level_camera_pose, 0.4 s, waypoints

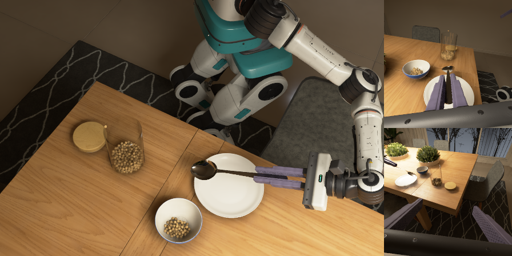R -201 804 1063, -5 53 -84, -97 15 16, 128. L 220 938 469, -87 40 29, 22 -22 95, 14. Camera 1852, 4 84 54, 100 -5 0
R450701516495553416403515516128 L555735367413540529522478595014

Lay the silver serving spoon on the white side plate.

L558749369414538535538500593000
